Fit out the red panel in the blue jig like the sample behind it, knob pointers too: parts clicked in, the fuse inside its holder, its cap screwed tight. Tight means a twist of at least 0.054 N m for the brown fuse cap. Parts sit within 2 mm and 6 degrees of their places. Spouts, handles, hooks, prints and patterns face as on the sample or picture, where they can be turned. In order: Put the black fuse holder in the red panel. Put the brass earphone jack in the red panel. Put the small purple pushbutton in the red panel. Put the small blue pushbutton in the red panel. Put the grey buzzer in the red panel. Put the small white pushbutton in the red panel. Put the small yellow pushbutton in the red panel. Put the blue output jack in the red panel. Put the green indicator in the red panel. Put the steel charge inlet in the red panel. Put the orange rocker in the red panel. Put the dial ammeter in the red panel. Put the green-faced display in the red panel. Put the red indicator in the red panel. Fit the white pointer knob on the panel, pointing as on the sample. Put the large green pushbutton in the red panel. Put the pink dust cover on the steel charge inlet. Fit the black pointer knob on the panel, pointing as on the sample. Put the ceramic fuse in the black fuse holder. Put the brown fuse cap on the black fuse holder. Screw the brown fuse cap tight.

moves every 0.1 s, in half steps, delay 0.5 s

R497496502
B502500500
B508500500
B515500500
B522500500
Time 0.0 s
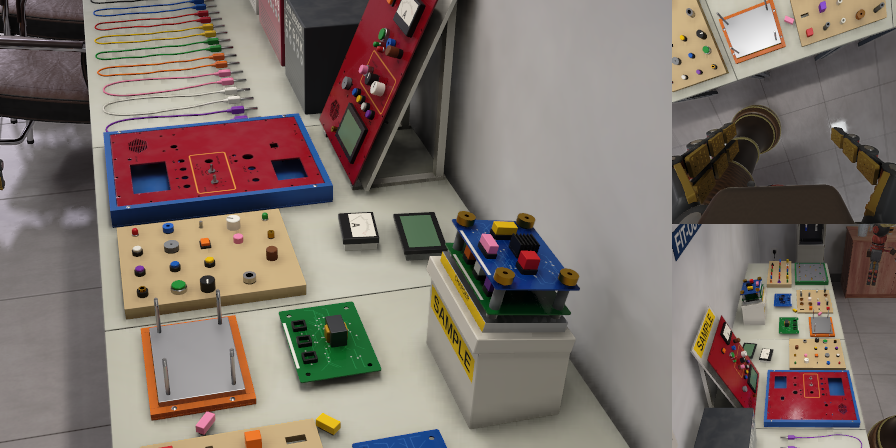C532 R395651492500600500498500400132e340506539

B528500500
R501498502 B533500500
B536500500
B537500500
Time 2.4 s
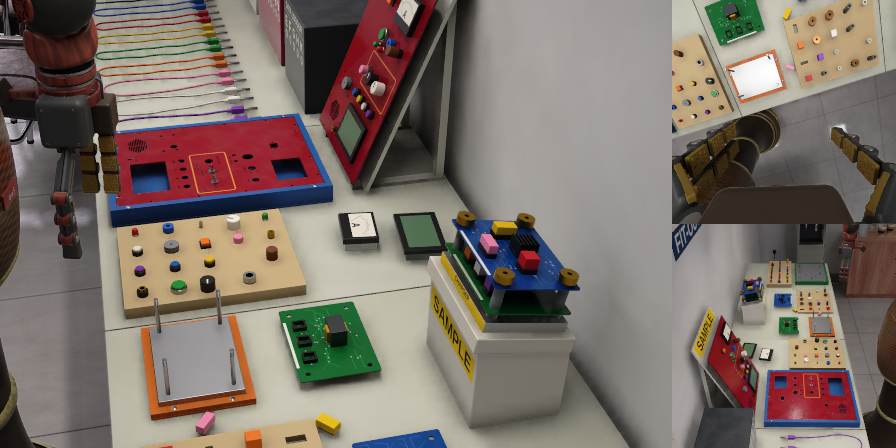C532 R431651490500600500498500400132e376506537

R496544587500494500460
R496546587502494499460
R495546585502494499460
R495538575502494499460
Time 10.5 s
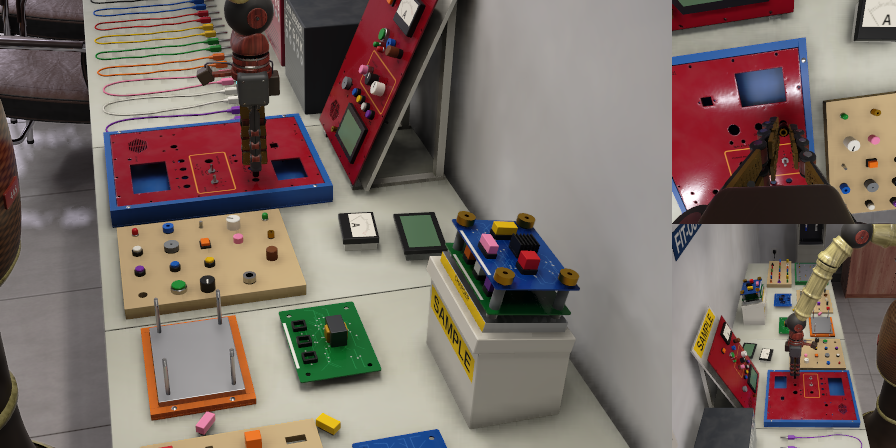C532 R469707635501600500515500401015e419548612

R494510502
R496512501
R500510500
R499514498
R498520497
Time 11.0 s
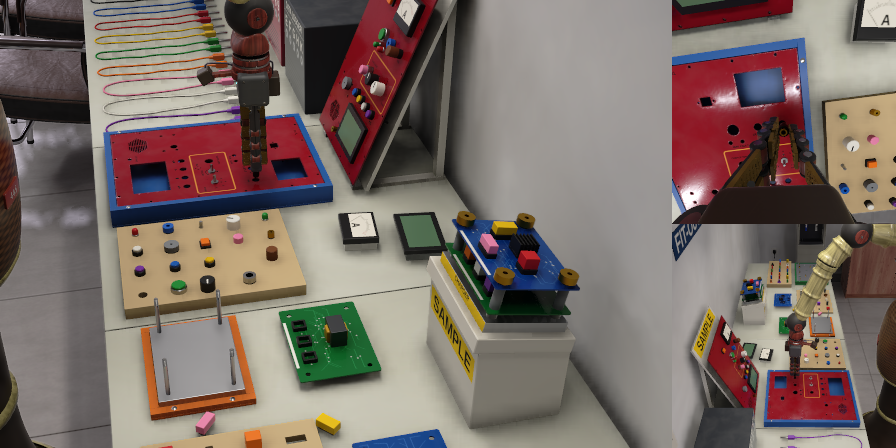C532 R469707634501600500515500401015e419548612

R496514498
hold
hold
hold
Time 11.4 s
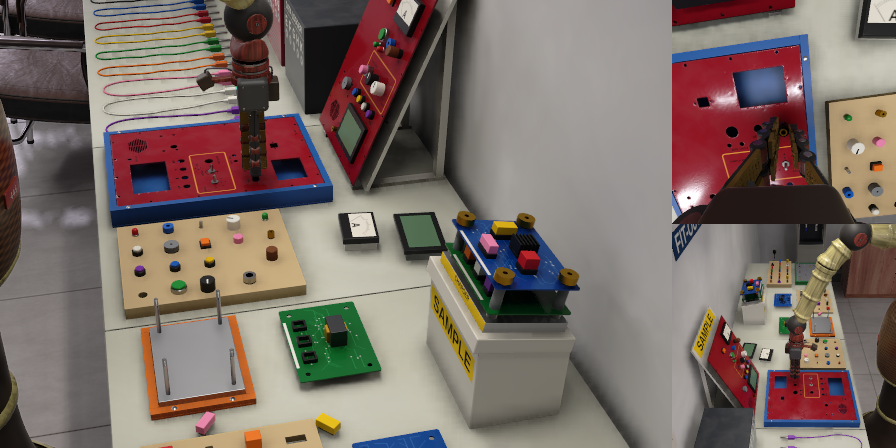C532 R468711635501600500515500401015e420551613

R498506497
R498514497
R498524497
R498532497
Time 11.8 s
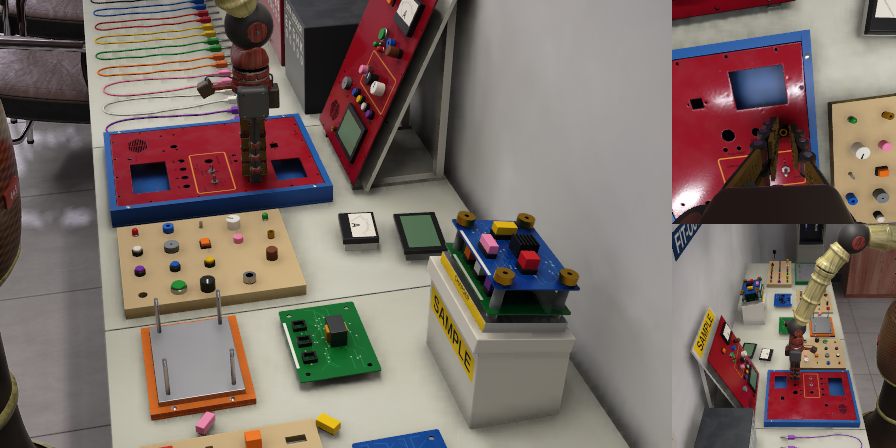C532 R468713635501600500515500401015e421553614

R496532498
hold
R496518498
R496506498
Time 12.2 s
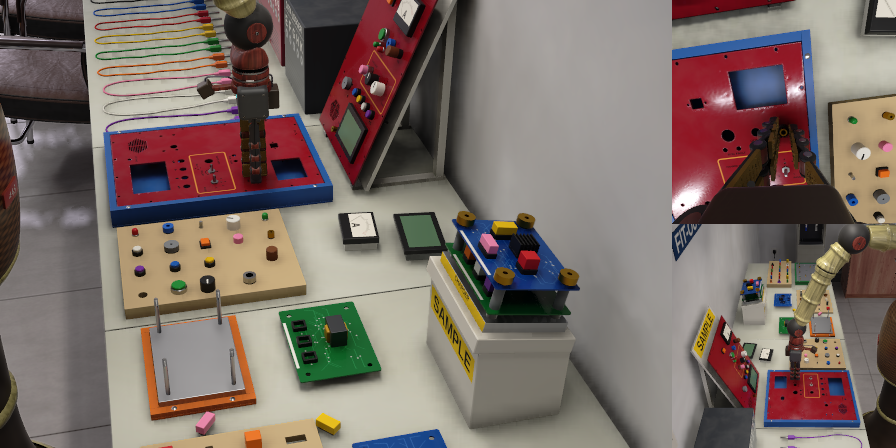C532 R468714635501600500515500401015e421553614

R496498498
R496492498
hold
hold
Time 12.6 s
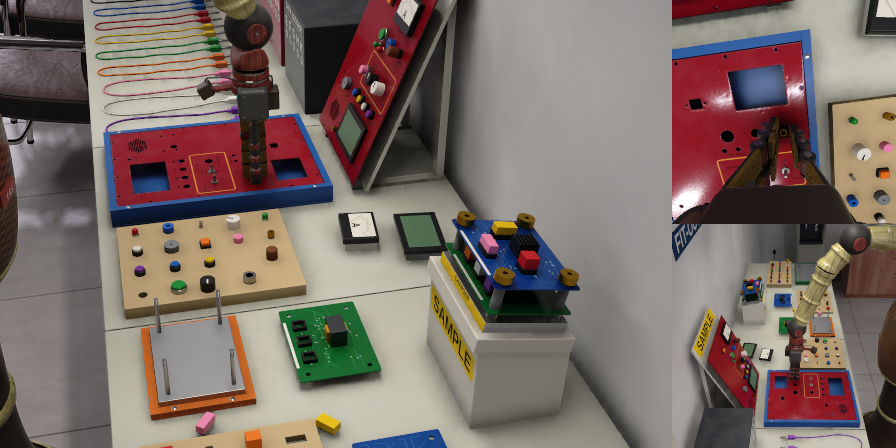C532 R469714635501600500515500401015e421554614

R496492498500500500510
R496492498500500500507
hold
hold
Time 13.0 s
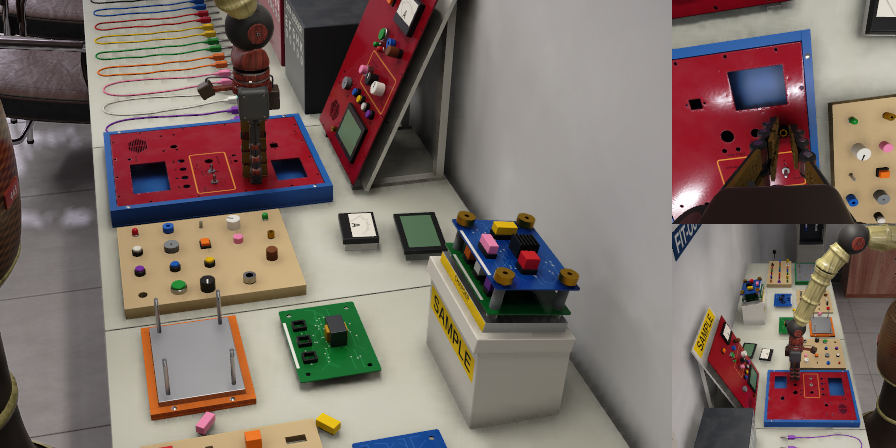C532 R469714635501600500515500401015e421553614

hold
hold
R499490498
R499476498
R503462486
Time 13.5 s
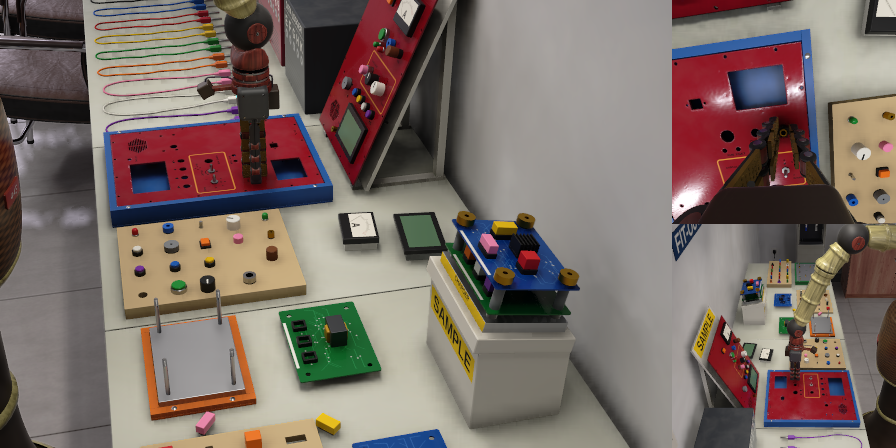C532 R468713635501600500515500401020e421553614

R504452463
R511458437500500500497
R515478418
R518494406
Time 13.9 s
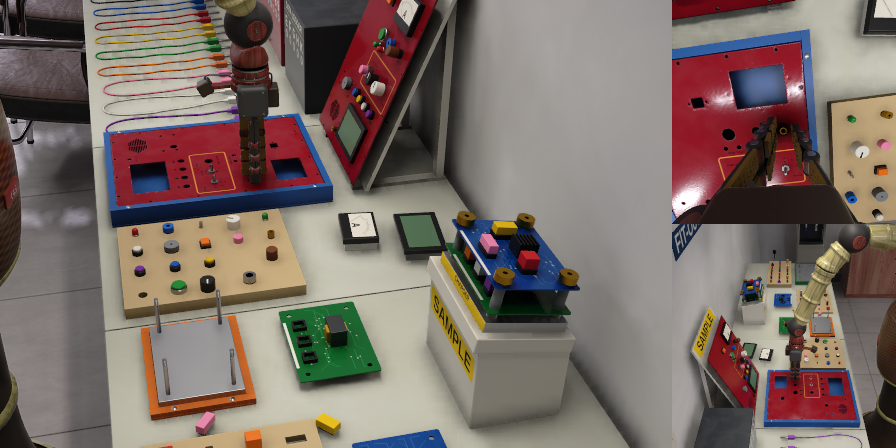C532 R468712635501600500515500401022e420552613

R520498404
R518498406
R517498407
R515506418
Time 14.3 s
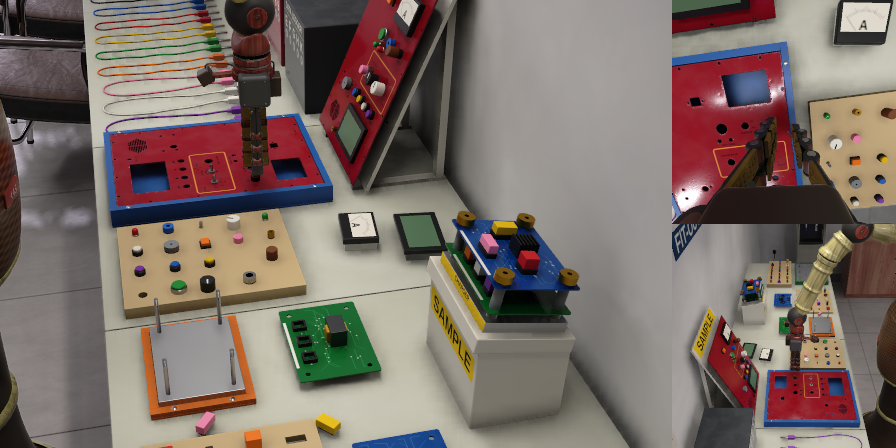C532 R471704623501600500515500401022e420545604

R511520437
R505530461
R501530480
R501518494
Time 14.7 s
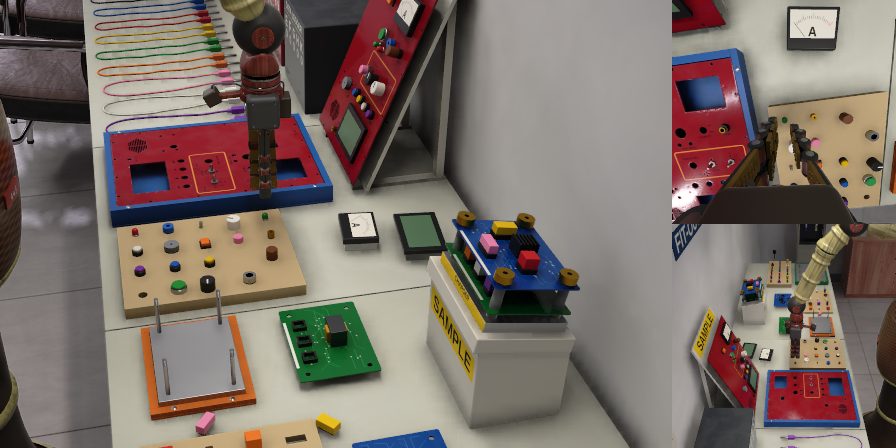C532 R475704605500600500515500401019e422544595

R497506499
hold
hold
hold
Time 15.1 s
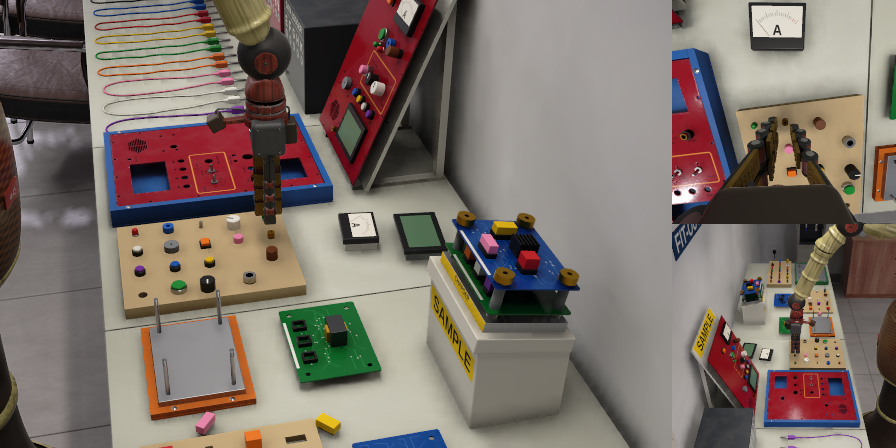C532 R478710592500600500515500401019e426549586

R501514497
R501532497502500499481
R499530498
R499514498
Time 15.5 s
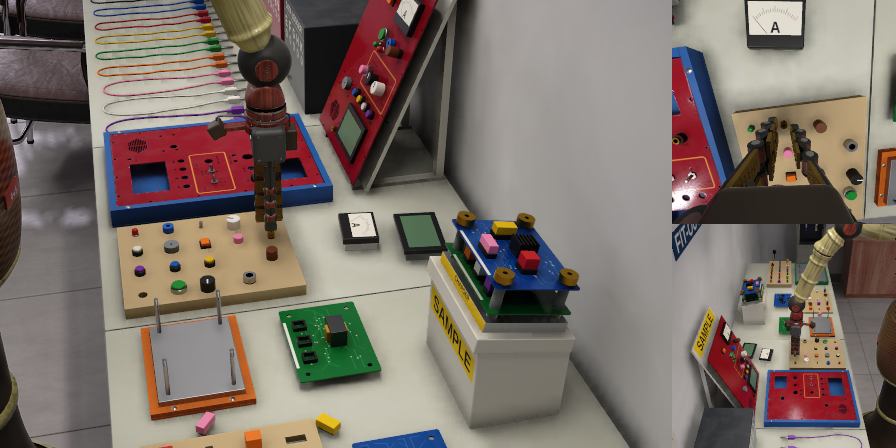C532 R478711593501600499515499401019e427550586

R499502498500500500500
hold
hold
hold
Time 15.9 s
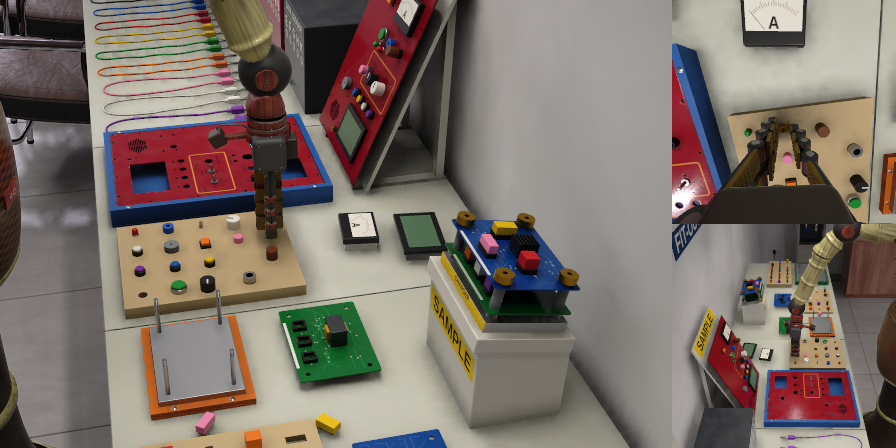C532 R478716592501600500515500401019e428553586

hold
hold
R496478498
R494458502
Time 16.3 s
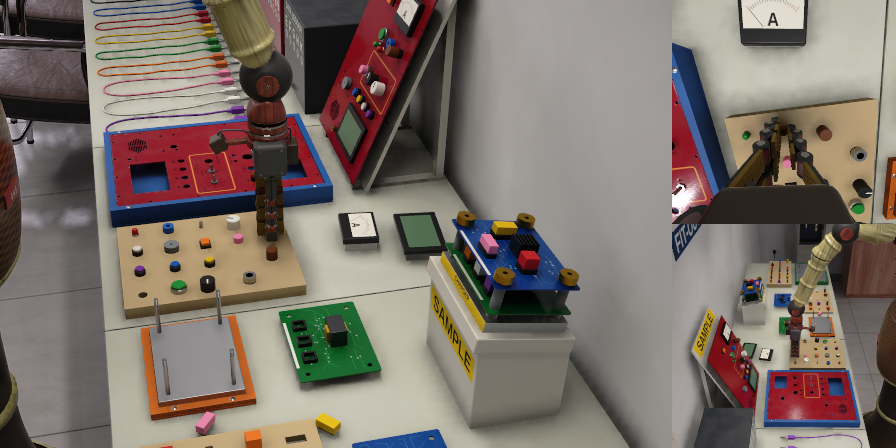C532 R478717592501600500515500401009e429555586

R475446517
R452448537
R433464555
R419482566
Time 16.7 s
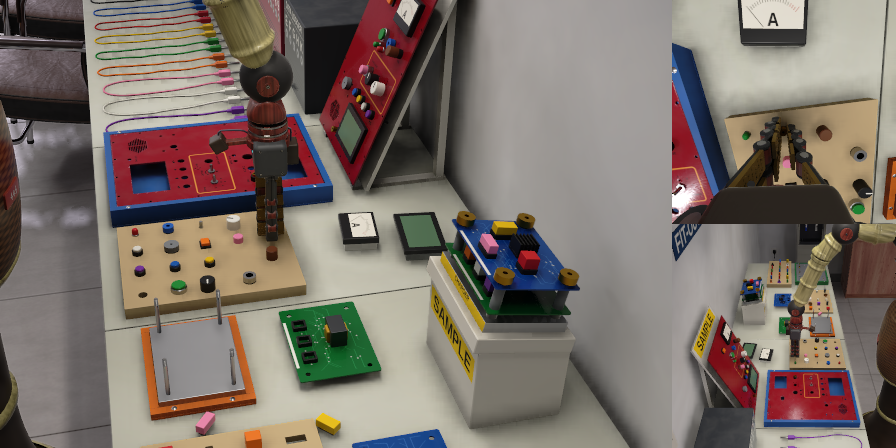C532 R478716592501600500515500401008e429554586

R414492570
R414494570
R414496570
R414498570
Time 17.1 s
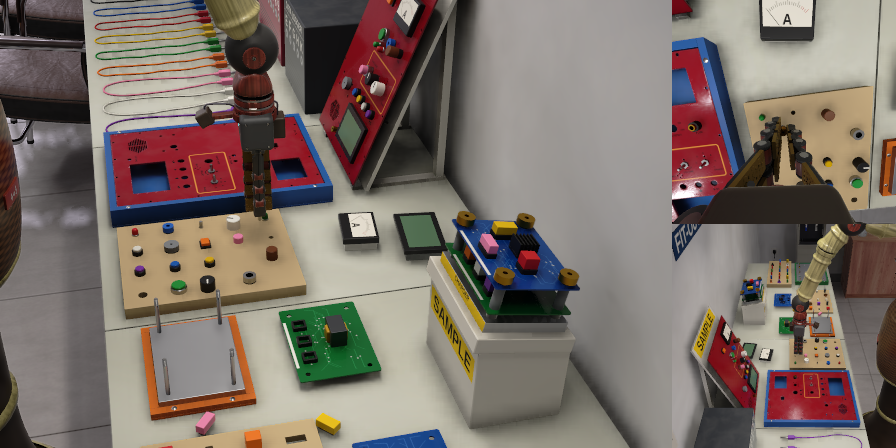C532 R469706600501600500515500401008e422544591

R414498570
R414498570
R413498571
R413498571
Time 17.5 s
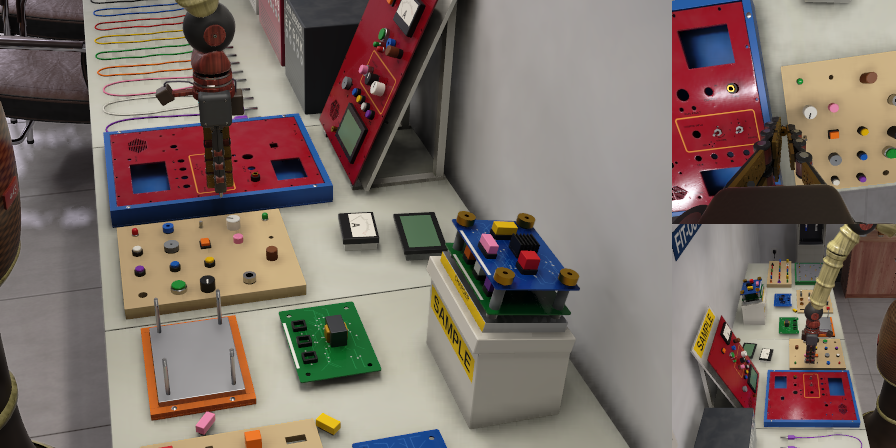C532 R450706616501600499515499401008e413539603

R414500570
R416500569
R424500563
R435502554
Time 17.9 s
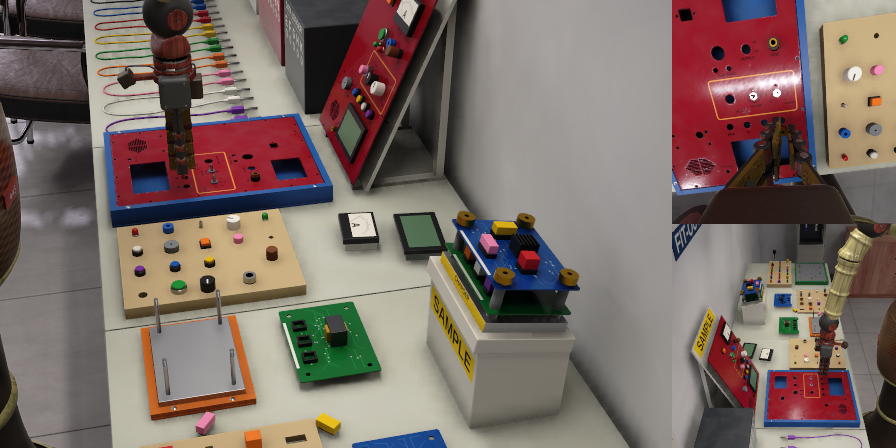C532 R432706632501600500515499401008e404537616

R454506539
R471508522
R487506509
R496500501500500500500
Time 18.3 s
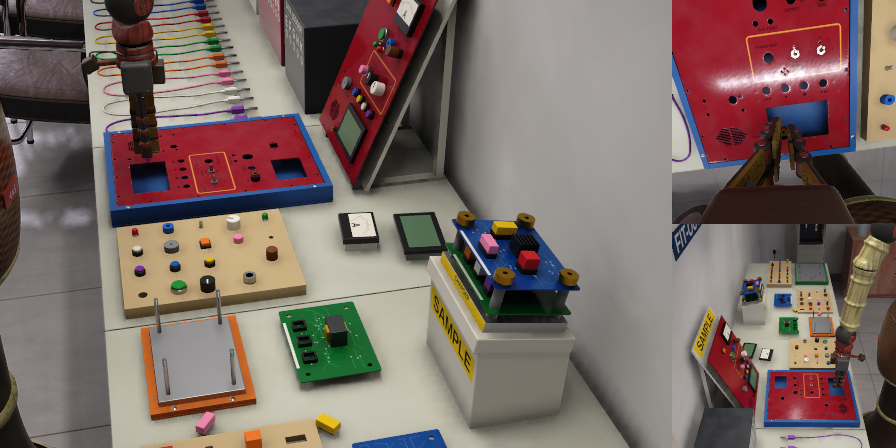C532 R414706647501600500515499401008e393536629

hold
hold
R498502501
R499508503
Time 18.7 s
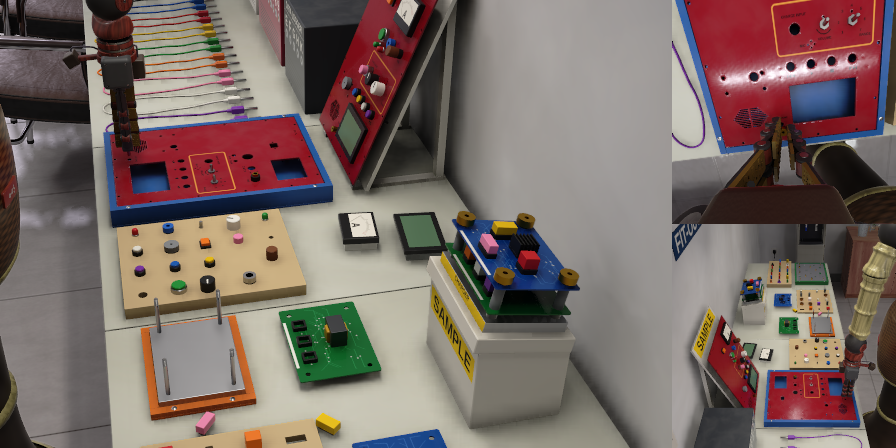C532 R407708653501600500515500401008e389538634

R500510500
R499510498
R498514497502502499500
R498516497
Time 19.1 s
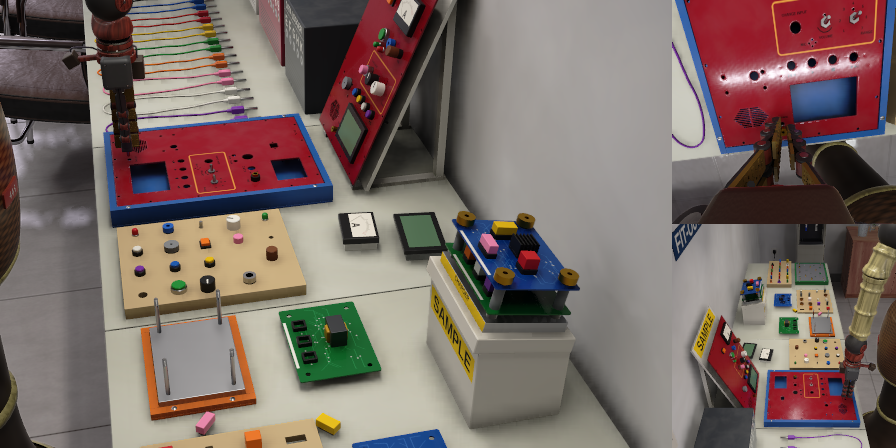C532 R407709653501600500515500401008e389538634

R499510498
hold
hold
hold
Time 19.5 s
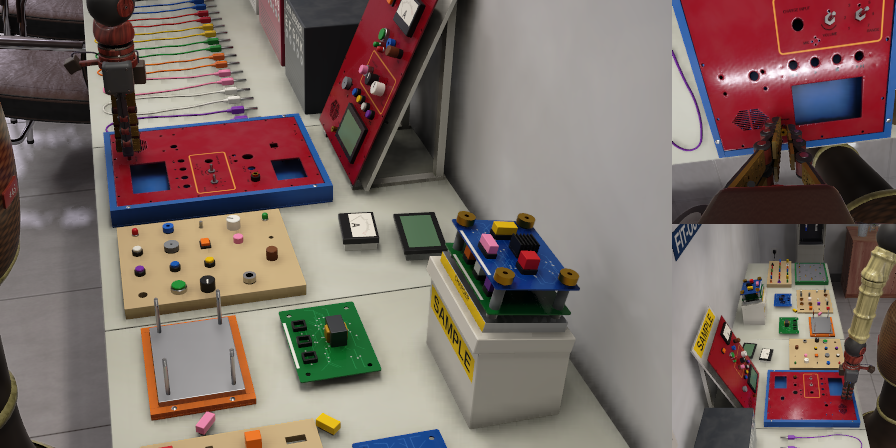C532 R407712654501600500515500401008e390541636

R499504498
R499514498
R499522498
R499528498
R499530498
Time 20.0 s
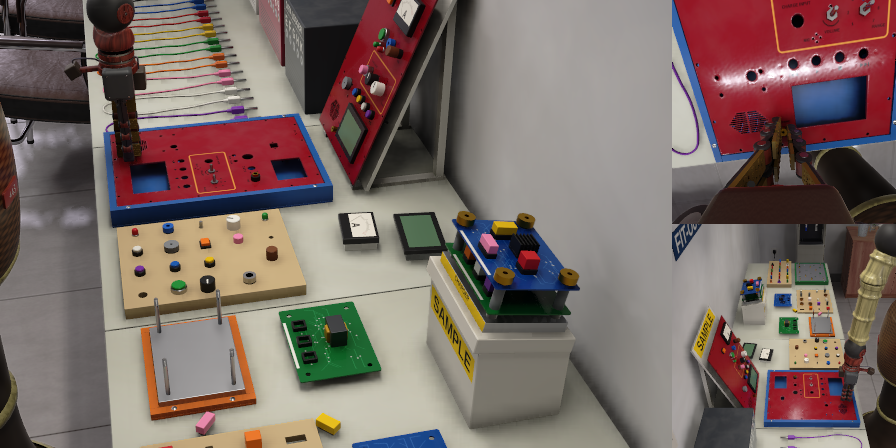C532 R407714654501600500515500401008e391543636

R499528498
R499518498
R499506498e496508498
R499498498e495500496
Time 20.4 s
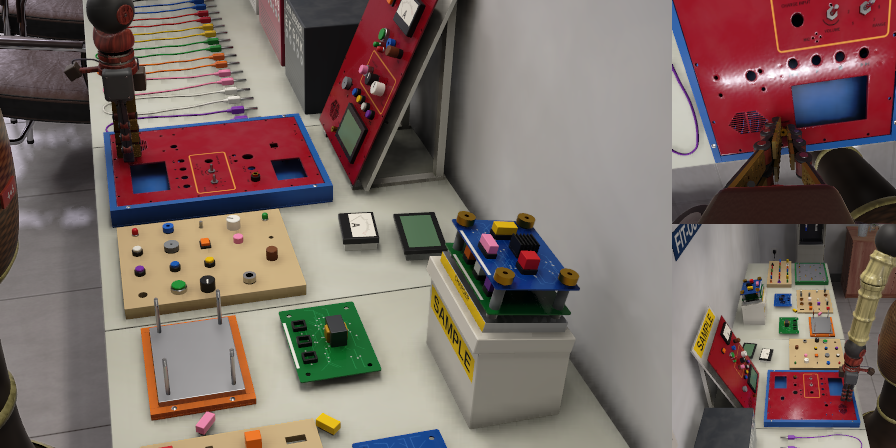C532 R407714654501600500514500401008e391543637

R499492498e499496498
Re501496502
hold
hold
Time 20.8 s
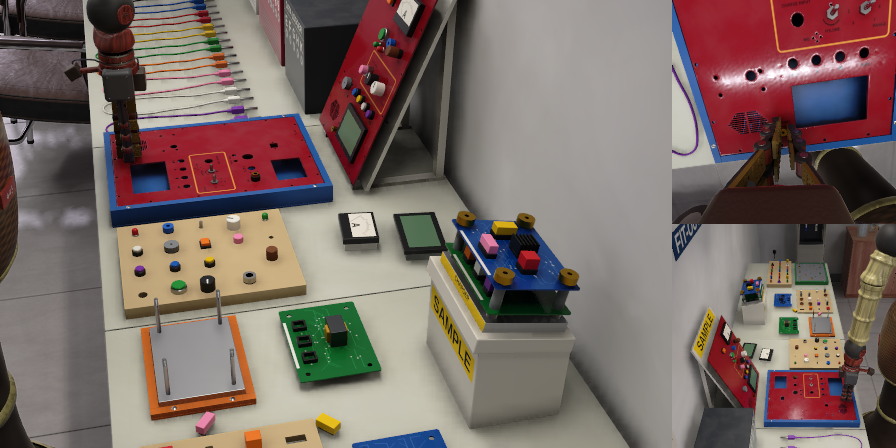C532 R407714654501600500514500401007e391544636

R496492498500500500510
R496492498500500500508
hold
hold
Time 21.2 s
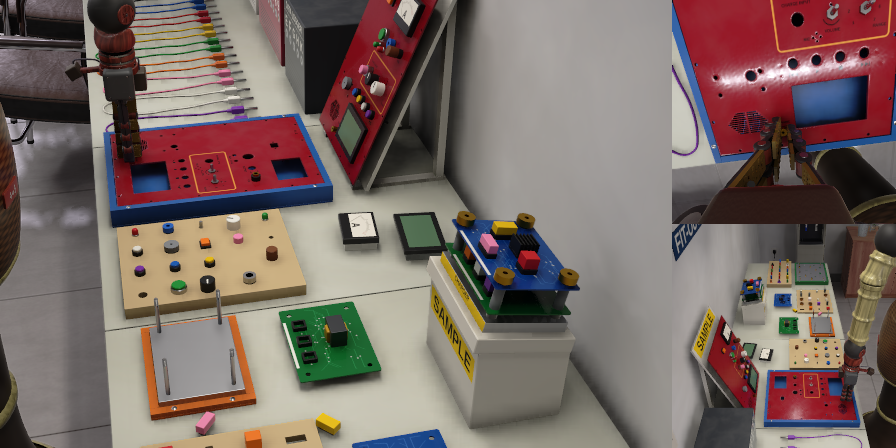C532 R407714654501600500515500401007e390543636

hold
R499498498
R499496498
R498480497
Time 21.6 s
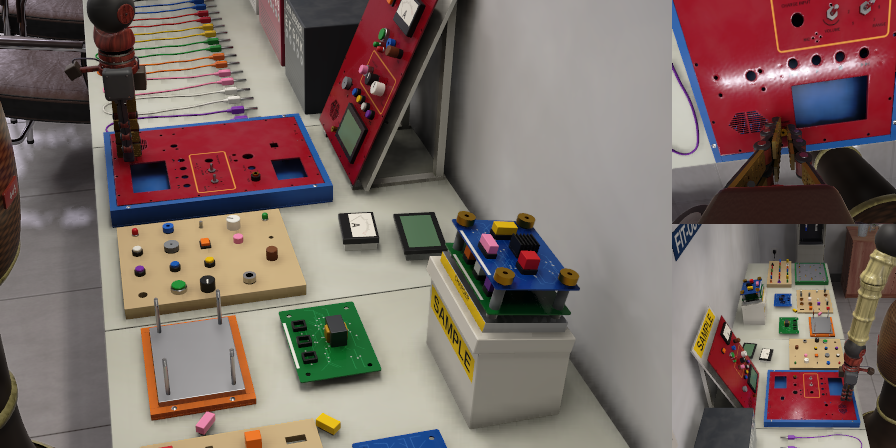C532 R407714654501600500515500401009e390543636

R501464490
R506456462
R512460429500500500509
R517476404
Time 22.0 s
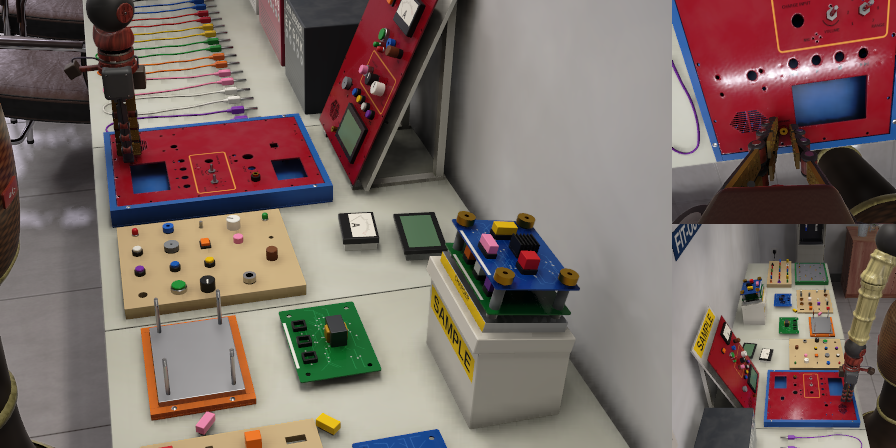C532 R407713654501600500515500401016e390543636

R521490394
R521498392
R522498393
R522498393
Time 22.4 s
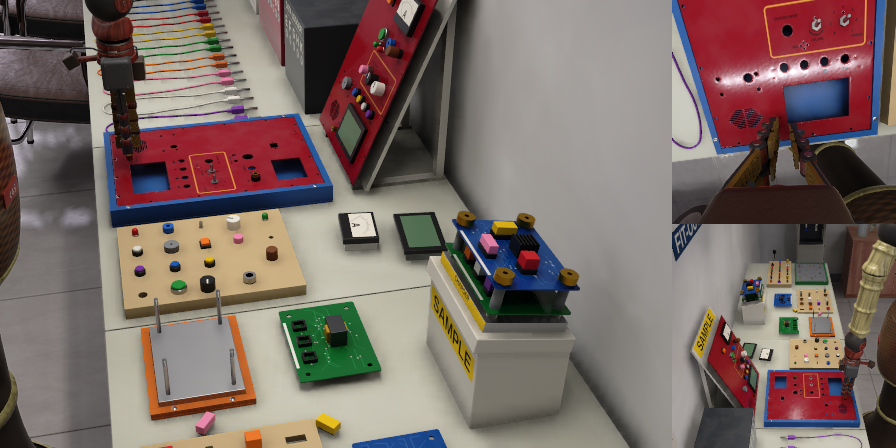C532 R408706648501600500515500401016e389537631

R521498392
R521496392
R524496392498498501500
R527496393
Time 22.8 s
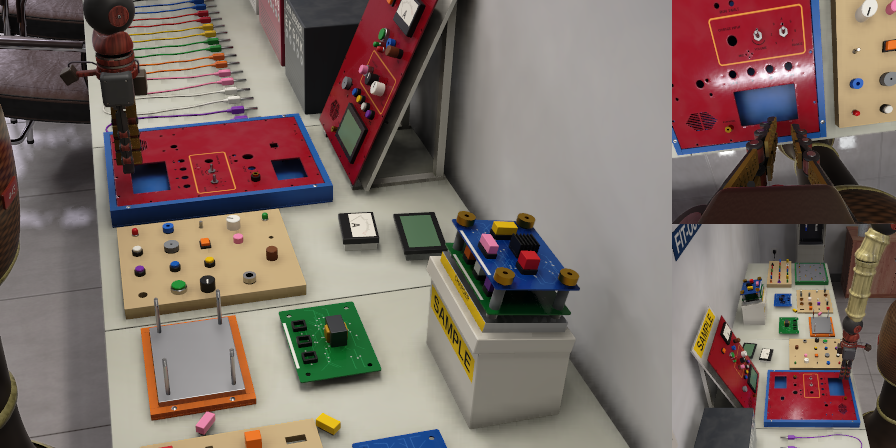C532 R414705622501600501515500401025e399533613

R527496393
R527496393
R528496394
R524508407
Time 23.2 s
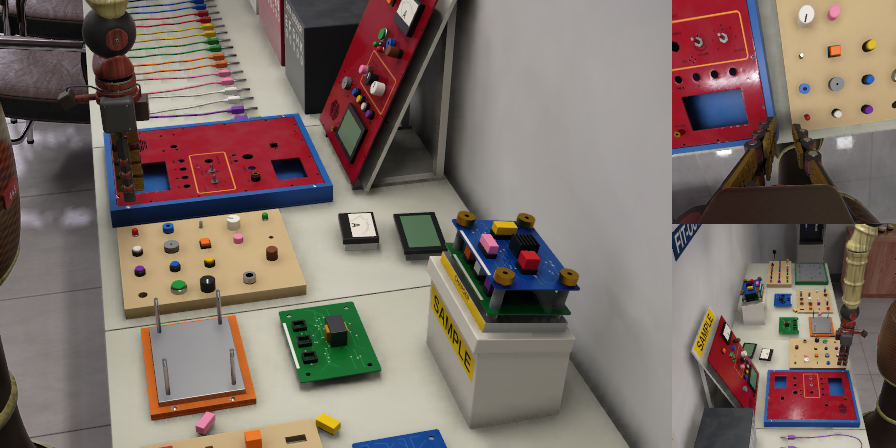C532 R419705599501600500515500401025e408532595

R517522426
R511528456
R508524483499500498500
R503514498
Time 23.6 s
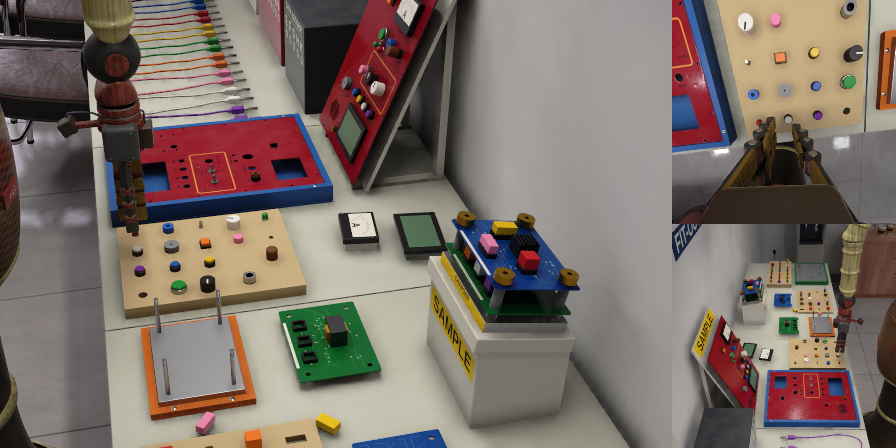C532 R424705576501600500515500401025e413532575

hold
hold
hold
R498516497
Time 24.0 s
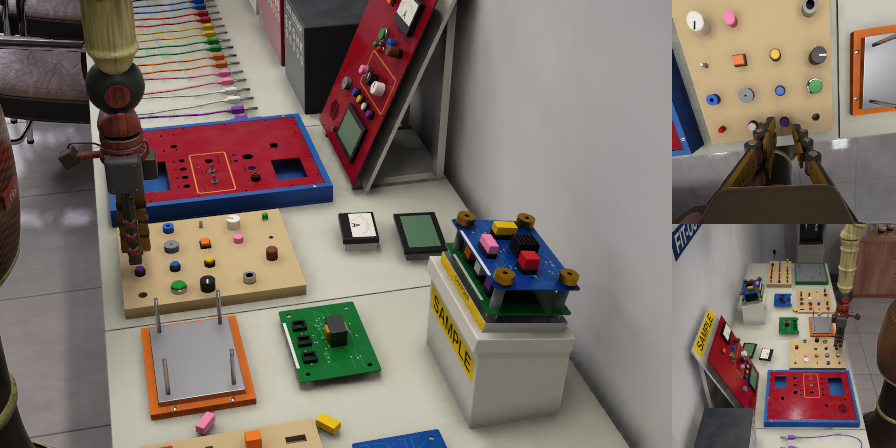C532 R427711565501600500515500401025e415538566

R498530497500500500475
R497528499
R499514498
R497504499
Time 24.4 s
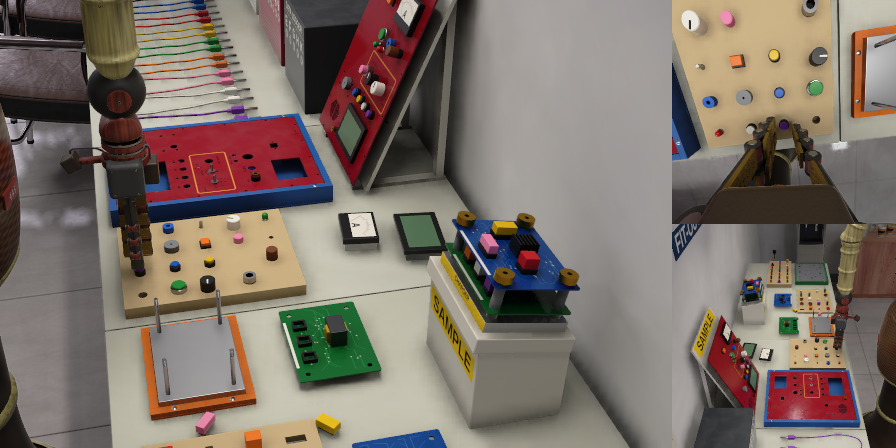C532 R427712565501600500515500401025e414539566

hold
R497498499
hold
hold
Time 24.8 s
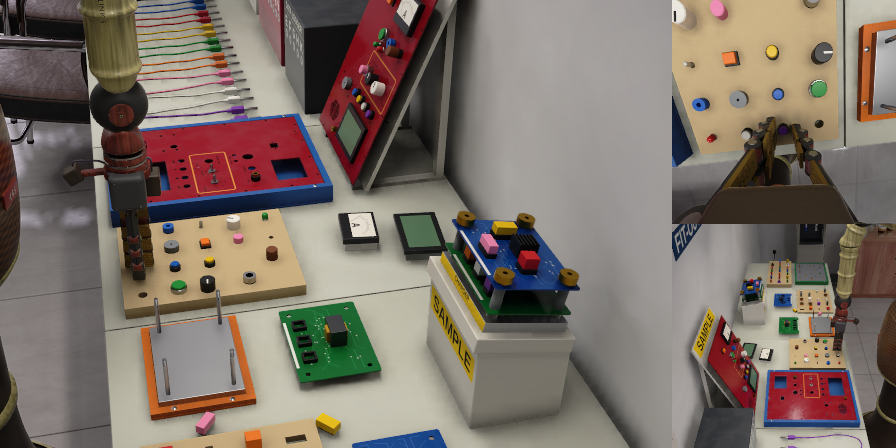C532 R427717565501600500515500401024e415544566

R497480499
R498462504
R501450523
R504452548
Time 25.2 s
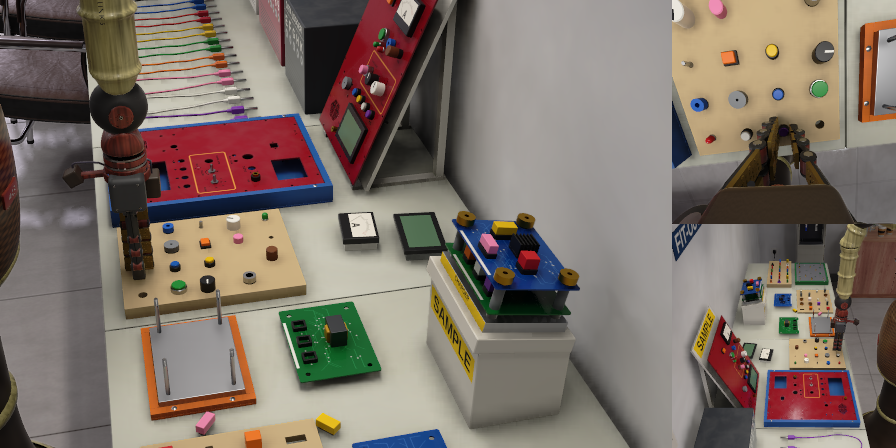C532 R427718565501600500515500401015e414545566

R511464577
R513482598
R513494605
R513498605
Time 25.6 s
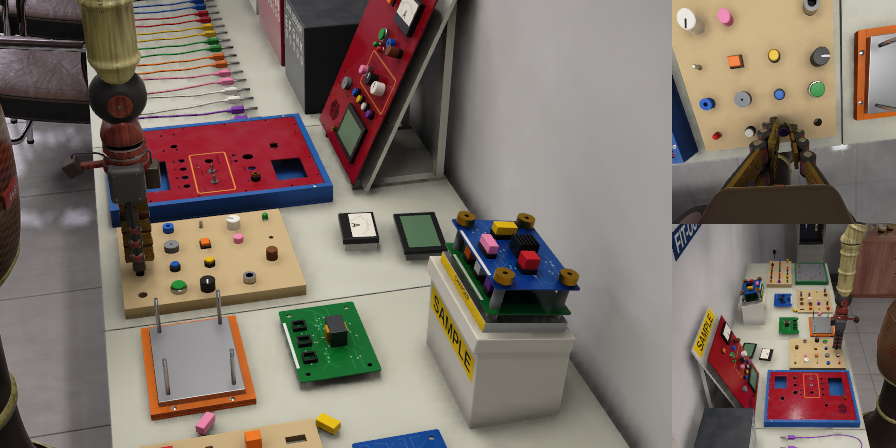C532 R427711567501600500515500401015e414539568

R509500603
R511502601
R511504601
R511504601
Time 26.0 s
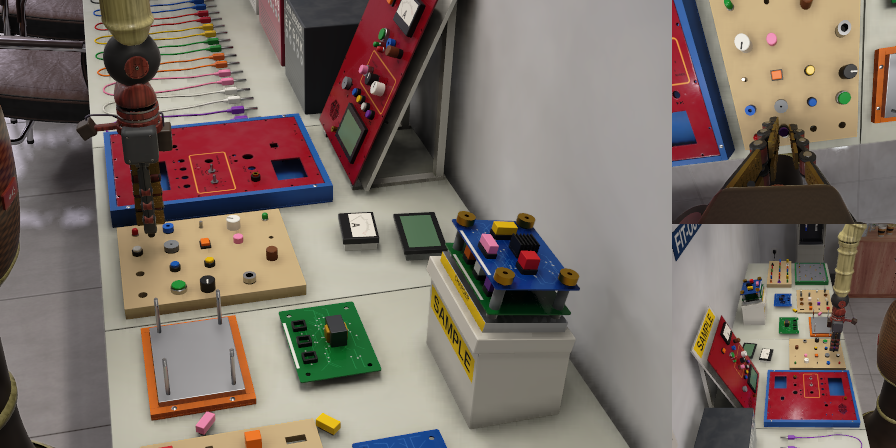C532 R431706587501600499515499401015e415533585

R512502593
R512502579
R507506553
R504506531
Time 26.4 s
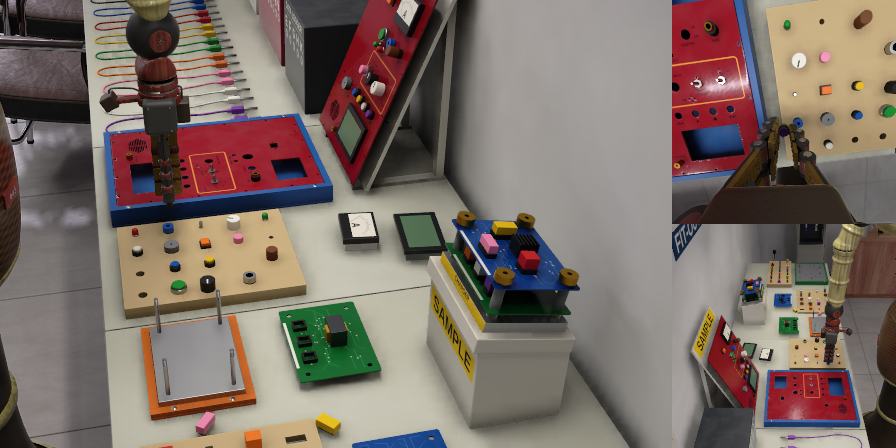C532 R435706610501600500515499401015e417534604

R501504512
hold
hold
hold
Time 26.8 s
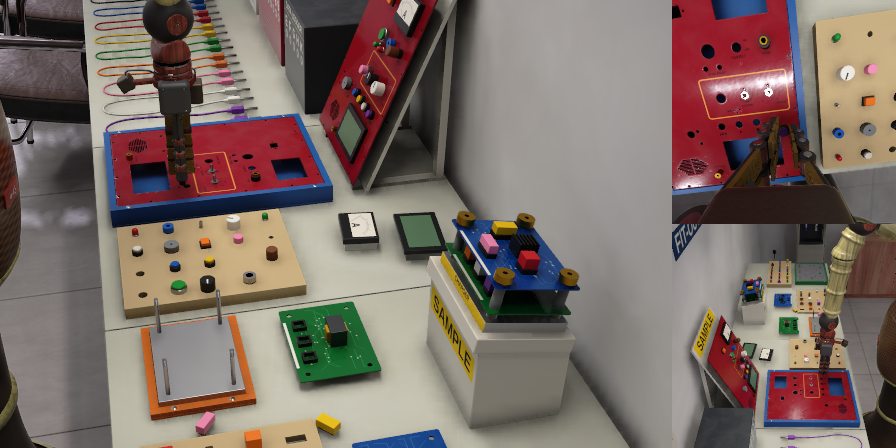C532 R437707627501600500515499401015e414536615

R497504499
R500510500
R500510500500502500500
R499510498
